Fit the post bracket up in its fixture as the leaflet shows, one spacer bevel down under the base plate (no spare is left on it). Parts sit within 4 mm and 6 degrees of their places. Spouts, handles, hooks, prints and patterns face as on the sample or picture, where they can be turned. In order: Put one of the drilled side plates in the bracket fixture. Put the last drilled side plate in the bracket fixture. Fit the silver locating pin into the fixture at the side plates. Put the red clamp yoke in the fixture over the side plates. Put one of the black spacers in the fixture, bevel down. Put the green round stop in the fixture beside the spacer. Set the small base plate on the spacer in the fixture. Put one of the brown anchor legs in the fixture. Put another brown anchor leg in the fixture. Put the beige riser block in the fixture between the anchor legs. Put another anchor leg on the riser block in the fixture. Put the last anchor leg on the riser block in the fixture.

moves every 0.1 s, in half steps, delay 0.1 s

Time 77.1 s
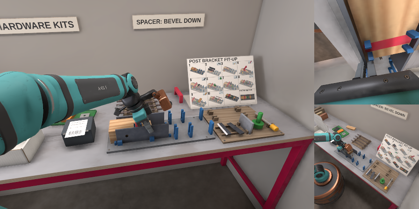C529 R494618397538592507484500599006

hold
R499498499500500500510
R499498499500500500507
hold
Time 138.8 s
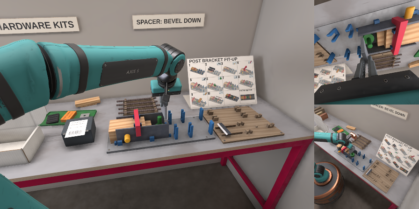C529 R503594409494592539401500484009

R441520497
R470518497
hold
R496500498
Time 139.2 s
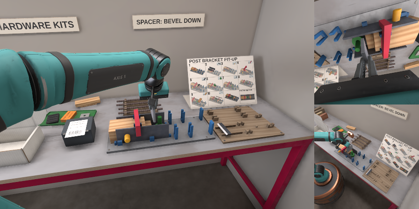C529 R496597409493592539401500483009

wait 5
R500496497
hold
hold
R500502497
R500510497
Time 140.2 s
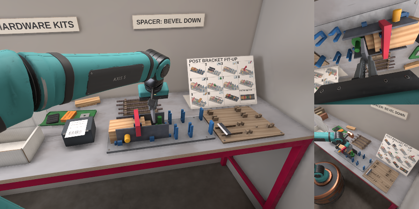C529 R496598409493592539401500483009

R500518497
R501522499
R501520499
R500518497
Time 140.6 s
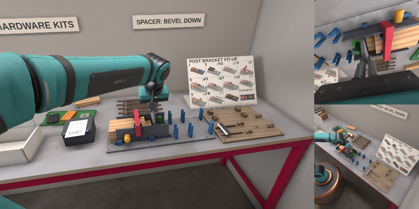C529 R496601409493592539401500483009

R500512497
hold
hold
hold
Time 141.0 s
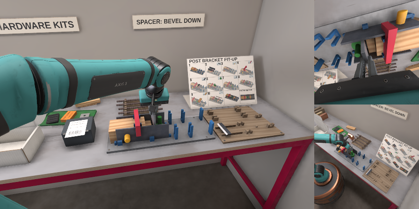C529 R496603409493592539401500483009

hold
R499510499
R499522499
R497532497
R496530498
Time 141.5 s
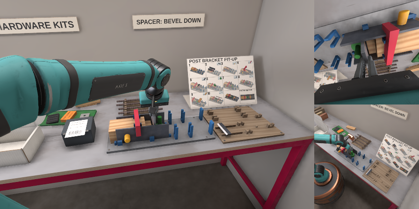C529 R496606409493592539401500483009

R495526497
R495522497
R496524498
R497528497
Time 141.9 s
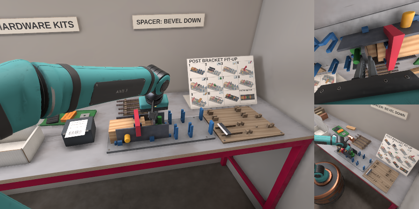C529 R496611409494592539401500483009

R499528499
R499526499
R499516499500500500500
hold
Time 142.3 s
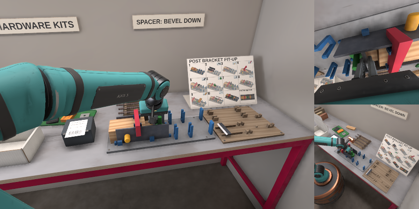C529 R496616409493592539401500484009

hold
R500496497
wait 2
R499498499500500500510
R499498499500500500505
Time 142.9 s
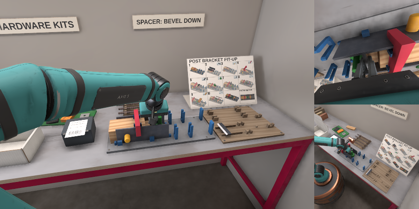C529 R496616409493592538401500484010

hold
hold
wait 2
R499478496
R500456492500502500500
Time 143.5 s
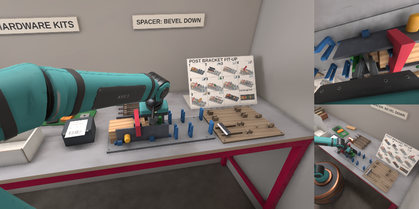C529 R496616409493592538401500484014

R500432492501514504500
R502420493500528508500
R500414497501540513500
R501412499499546514500
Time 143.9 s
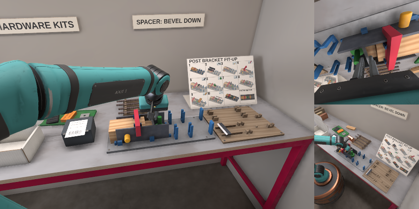C529 R496606408494592539400497492014

R500410500501548516500
R497412503501548516500
R491428516501548516500
R482446534501546516500
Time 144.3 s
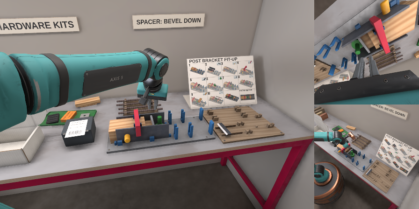C529 R496593408497592540402488519014

R474476552499546514500
R468504563501546516528
R468526566501548516500
R468542563501548516500
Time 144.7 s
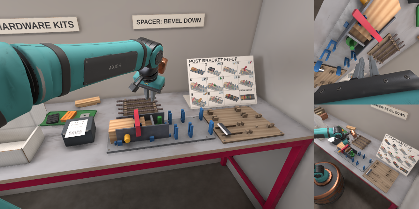C529 R492590418500592540414480546042

R468550561501548516500
R468552558501548516500
R470554559501548516500
R471554558501550516500
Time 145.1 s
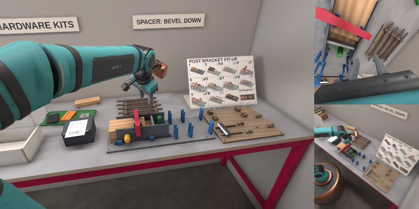C529 R488597426502592540429474565042

R471554558501550516500
R468554558501548516500
R468554558502548517500
R471554558501548516500
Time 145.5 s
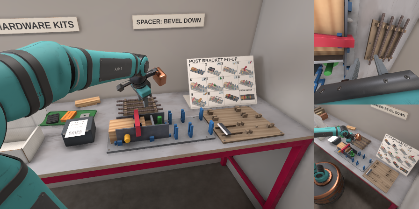C529 R483606436505592539451468582042

R471552555502546514500
R475546550501542513500
R478536538502534511500
R486524526501524507500
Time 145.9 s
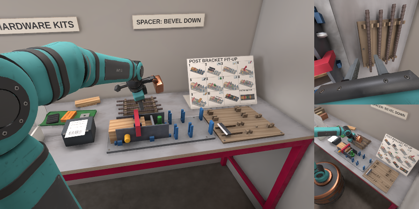C529 R479615445508592537476465591042

R492512515501514504500
R497504505
hold
hold
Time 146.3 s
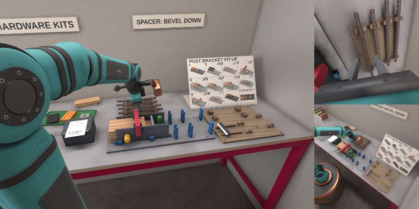C529 R477617448508592537485464592042

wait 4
R500498497
hold
hold
R501510501500500500481
R504524507
R505540514
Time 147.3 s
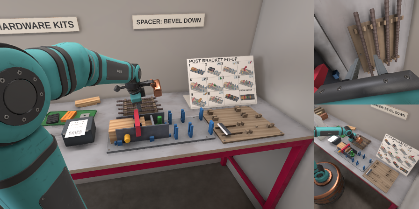C529 R478620449508593537485464592023

R505546517
R503542516
R502532511
R501518507
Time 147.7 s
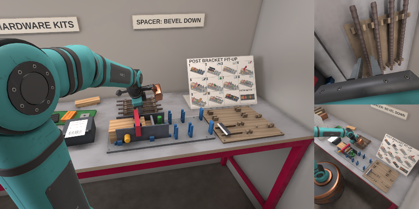C529 R478626451508593537485464592023

hold
hold
R500498497
R500498497501500501477
hold
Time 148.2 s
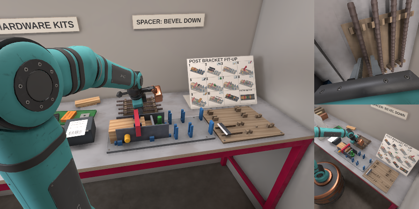C529 R478627452508593537485464592023

hold
hold
R500492497
R500482497
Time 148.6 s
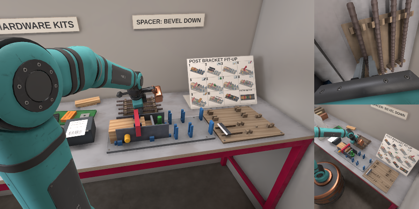C529 R478627452508592537485464592012

R499468499
R499452499
R500448497
R500454497
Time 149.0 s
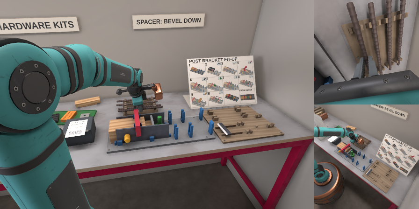C529 R478622452508592537485464592011

R500466497
hold
hold
hold
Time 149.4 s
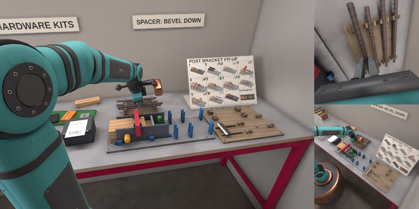C529 R478618452508592537485464592011

hold
R516490491
R536482481
R567470464
R593460451
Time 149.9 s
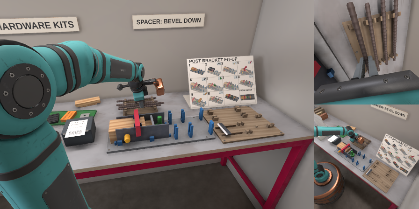C529 R483616450507592537485464592011

R614456441
R622456439499500499500
R625462436
R627470435
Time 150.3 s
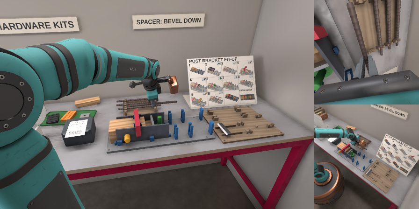C529 R501610441507592537485464592011

R621484437
R609494442
R588502454
R563506468
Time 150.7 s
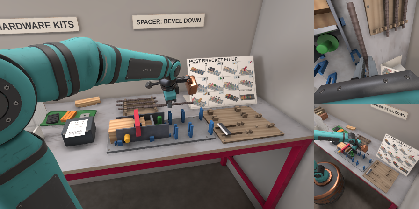C529 R519608431507593537485464592011

R536506481
hold
hold
hold
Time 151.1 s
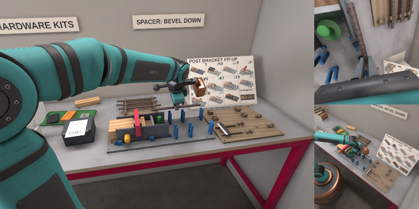C529 R524609429508593537485465592011

hold
R499510499
R500524497
R500540497
R500548497
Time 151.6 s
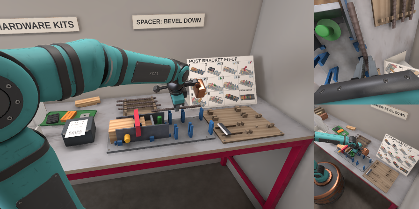C529 R524612429508593537485464592012

R500558497
R500562497
R501560499
R501548499
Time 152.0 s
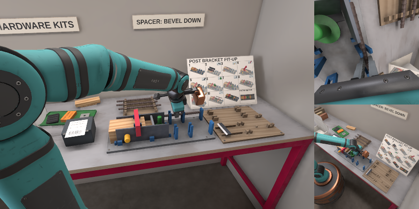C529 R525622429508593537485464592011

R501528499
R500512497
hold
hold
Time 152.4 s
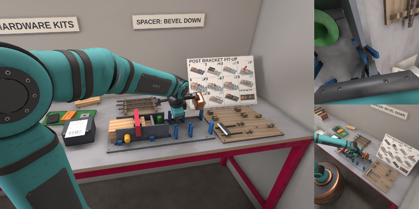C529 R525626429508593537485464592011

R499500499500500500510
R499500499500500500506
hold
hold
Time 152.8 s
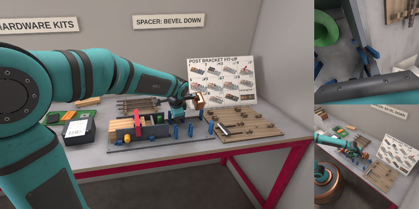C529 R525627429508593537485464592017

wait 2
R498480491
R498458486
R497422484
R495394488
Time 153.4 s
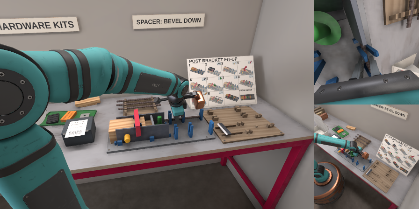C529 R525622428508592537485464592017

R486390499
R471398513
R444430534
R419462551
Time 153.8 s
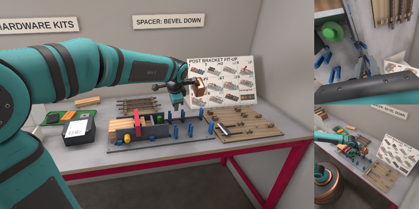C529 R519605430508593537485464592017

R399492564
R388512570500500500524
R385528573
R384538574
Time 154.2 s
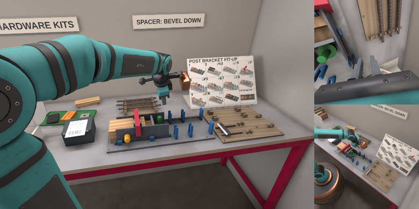C529 R504606440509593537485465592041

R384542574
R386542570
R391540568
R402538561
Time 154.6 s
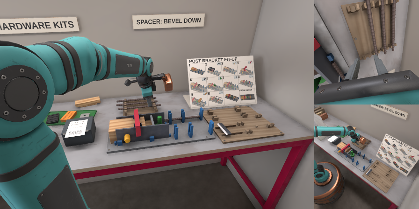C529 R486613452509593536485465592041

R424528550
R444520534
R469510517
hold
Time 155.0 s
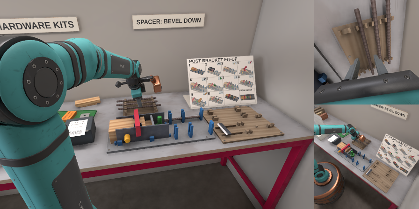C529 R476617459509593537485465592041

R496500501
hold
hold
hold
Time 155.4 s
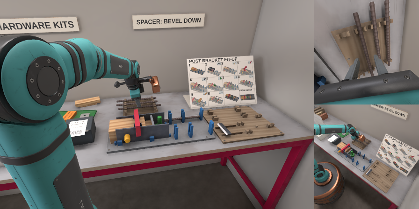C529 R475617459508593537485465592041

R501510501500500500481
R504524507
R505540514
R505546517
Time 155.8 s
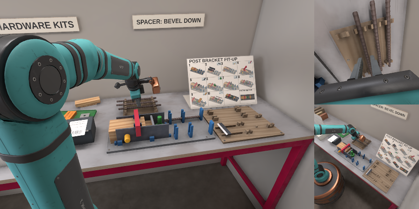C529 R476621460508593537485465592022

R505542514501498501500
R504532510
R503518506
R501508501500500500500
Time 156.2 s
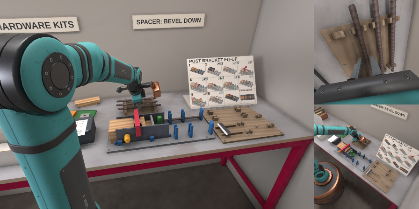C529 R476627463507593537484464592022

hold
hold
hold
R500496497500500500477
hold
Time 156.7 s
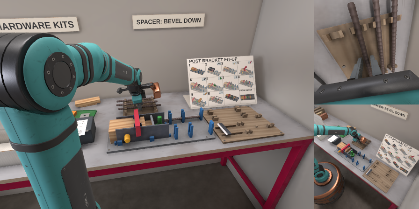C529 R476627463507593537484465592021

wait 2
R500492497
R500482497
R500466497
R500450497
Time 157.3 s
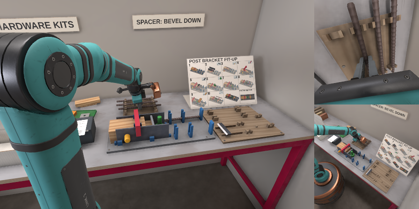C529 R476626463507593536484465592012

R500446497
R500454497
R500468497
hold
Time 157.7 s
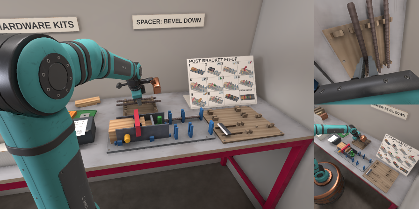C529 R476619463507593537484465592012

hold
hold
hold
R509484486
R520470471
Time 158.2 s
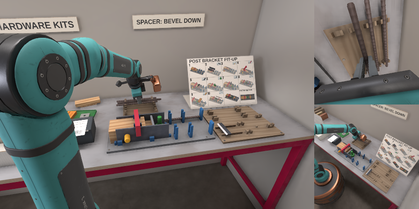C529 R477618463507593536484465592012

R540448448
R556432428
R572430412
R579436402
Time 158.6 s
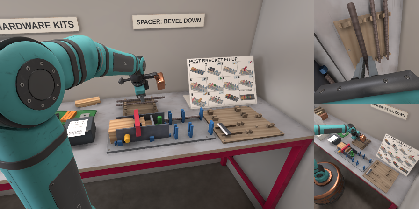C529 R486608451507593537484465592012

R587454396
R588466392
R591480389
R590490388
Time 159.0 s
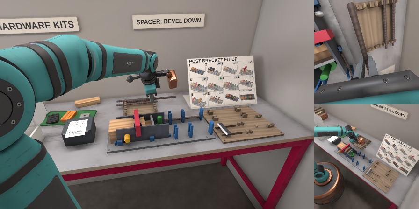C529 R498603437507593537484464592012

R593500388499502499500
R593504388
R593512388
R590518390
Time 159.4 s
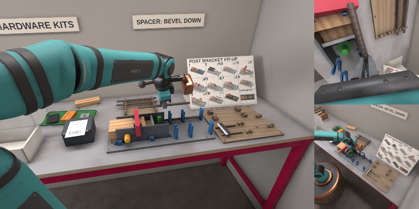C529 R513603419507593537485464592012

R584524396
R575526406
R559524425
R543518446
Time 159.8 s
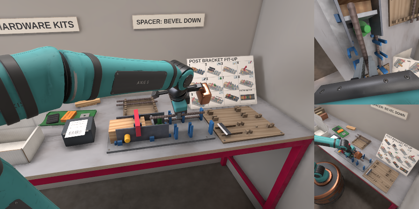C529 R527608403507593537485465592012

R524510470
R511504485
hold
hold
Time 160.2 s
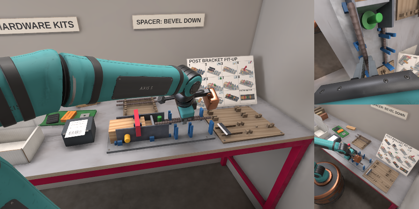C529 R529609400508593536485465592012

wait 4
R497498500
hold
hold
R499512501
R499526501501500499500
R499540501
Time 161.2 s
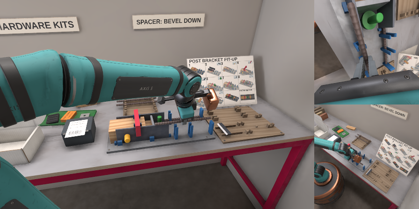C529 R529612401508593537485465592012

R500546500
R500556500
R500564500
R503560500
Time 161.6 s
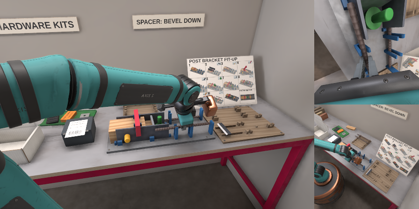C529 R529620401508593537485465592012

R501550499
R501530499
hold
hold
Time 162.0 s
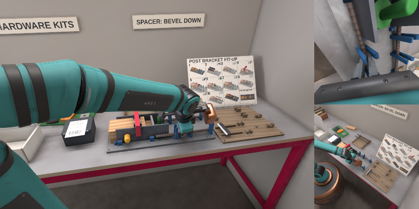C529 R529626401508593537485464592012

hold
R499500499500500500510
R499500499500500500506
hold
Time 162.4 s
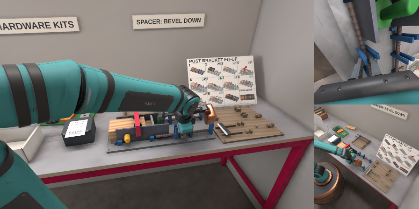C529 R529627401508593537485464592018

hold
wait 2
R496480493
R496456487
R497418484499498499500
